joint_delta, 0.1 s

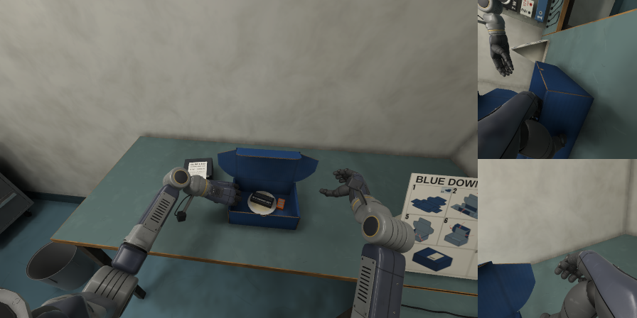R joints -10 10 24 112 13 -54 36, 565 -236 177, 62 46 -63, 73 -65 24, 65, tips 15 7 124, 21 86 125, 4 87 125, -12 87 121, -28 89 109. L joints 31 35 -44 73 72 -72 -107, 562 85 39, 51 -24 -83, 25 96 -13, 4, tips 15 -37 124, 18 -57 125, 4 -55 125, -13 -54 122, -29 -55 109. Torso joints 577. Base. Camera 115 9 646, 75 8 -66, 11 -99 0

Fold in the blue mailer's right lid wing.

R535583519389532497499500t500500500i500500500m500500500r500500500l500500500 L499499501494502502494496t500478491i501518492m500507497r500502499l501502499 B500500500
